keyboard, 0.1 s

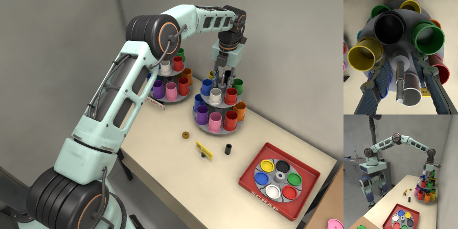R 162 691 698, 0 100 -1, 84 0 -54, 42. Base. Camera 905, -5 78 62, 100 6 0

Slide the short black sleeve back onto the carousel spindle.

> r7
